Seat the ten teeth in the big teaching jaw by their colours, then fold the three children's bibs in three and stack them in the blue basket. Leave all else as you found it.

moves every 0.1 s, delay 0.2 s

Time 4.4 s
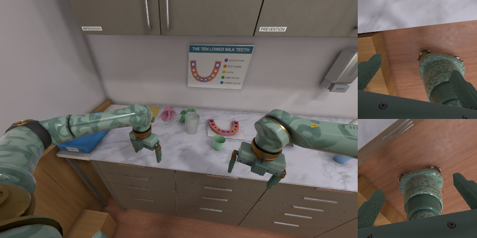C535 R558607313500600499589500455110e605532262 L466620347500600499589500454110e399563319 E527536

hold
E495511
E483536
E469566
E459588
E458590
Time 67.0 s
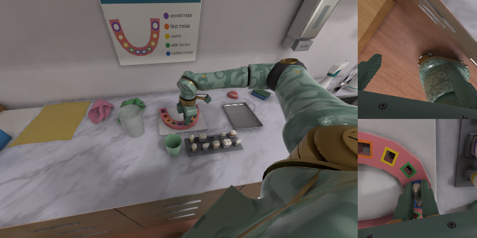C545 R509620363500600501530501405012e576546342 L386617242501600500579500562110e381557170 E462545

R500498500500500500509
R500497500
R500497500
R500498499500500500509
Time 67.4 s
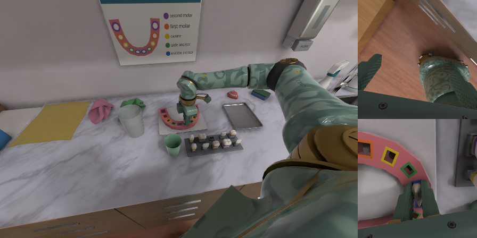C545 R509619363500600500530500405013e576546342 L386617242501600500579500562110e381557170 E462545

hold
R501499500
hold
hold
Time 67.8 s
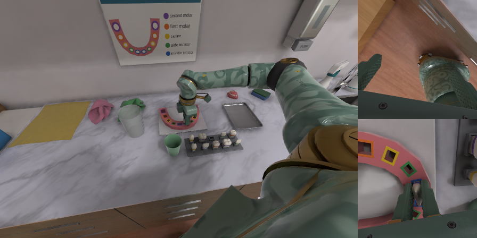C545 R509619363500600500530500405013e576546342 L386617242501600500579500562110e381557170 E462545

R500501500
R500502499
R500502499
R500502500
hold
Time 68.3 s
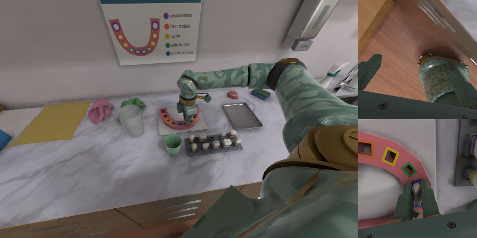C545 R509619363500600500530500405013e576546342 L386617242501600500579500562110e381557170 E462545

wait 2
R501500499
R501501499
R500502500
R500503500
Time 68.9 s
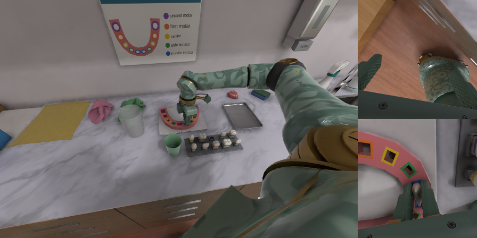C545 R509620363500600500530501405013e576546342 L386617242501600500579500562110e381557170 E462545

hold
R501503499499500500509
R501502499
hold
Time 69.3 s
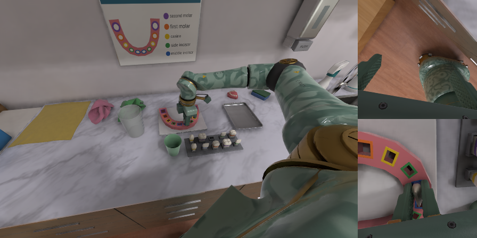C545 R509620363500600500530501405014e576546342 L386617242501600500579500562110e381557171 E462545

hold
hold
R500501500500500499510
R500500500500500499506
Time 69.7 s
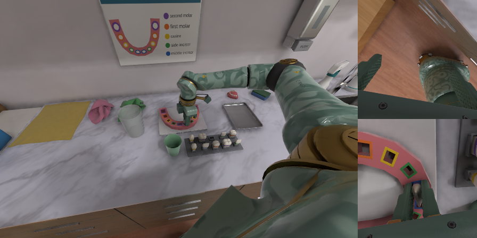C545 R509620363499600500530500405013e576546342 L387617242501600500579500562110e381557171 E462545

R500499499
hold
R501497500
R500496500
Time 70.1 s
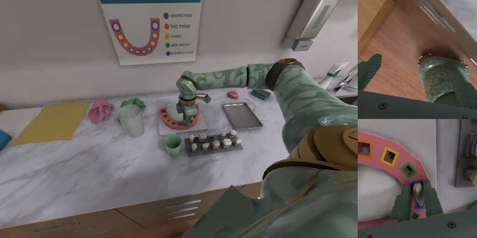C545 R509620363500600500530500405019e575546342 L386617242501600500579500562110e381557170 E462545

hold
hold
hold
hold
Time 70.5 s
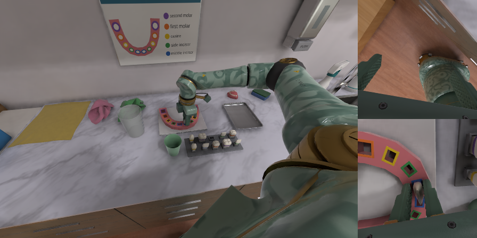C545 R509619363500600500530500405019e576546342 L386617242501600500579500562110e381557170 E462545

R501500500500500501480
hold
hold
hold
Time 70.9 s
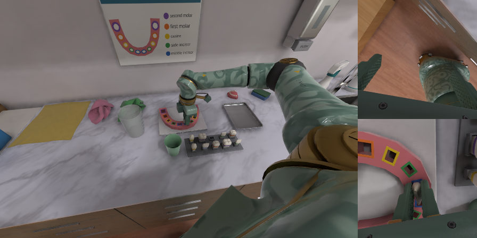C545 R509619363500600500530500405012e576546342 L386617242501600500579500562110e381557170 E462545

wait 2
R500496499
R500493499
R500490500
R500488500
R500490499
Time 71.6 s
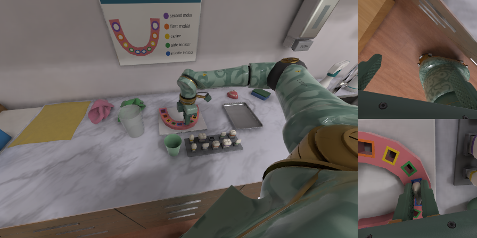C545 R509617363499600500530500405012e577545341 L386617242501600500579500562110e381557170 E462545

R501493499
R501498500
R500503500
R500507500
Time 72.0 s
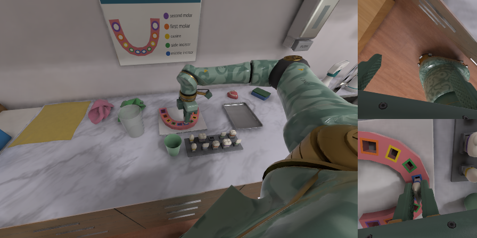C545 R509614363500600500530500405012e577544341 L386617242501600500579500562110e381557170 E462545

R500508500
R500508499
R500508499
hold
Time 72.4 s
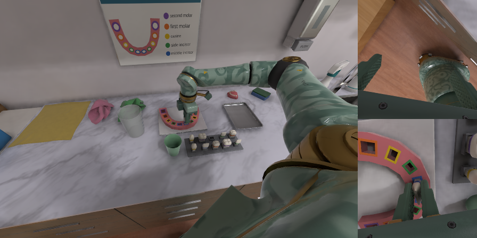C545 R509617363500600500530500405012e576545342 L386617242501600500579500562110e381557170 E462545

R501501500
hold
hold
R500503500
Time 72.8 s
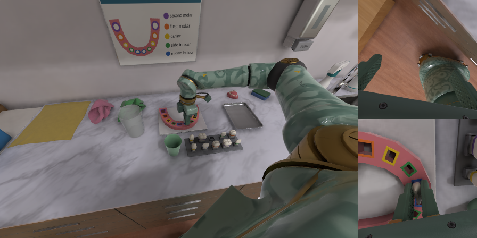C545 R509618363500600500530500405012e576546342 L386617242501600500579500562110e381557170 E462545

R500506500
R500508500
R500511500
R500514500500500500500
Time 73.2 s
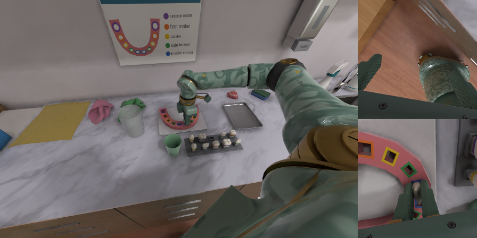C545 R509619364500600500530500405012e576546342 L386617243501600500579500562110e381557171 E462545

R500516500
hold
hold
hold
R501512499
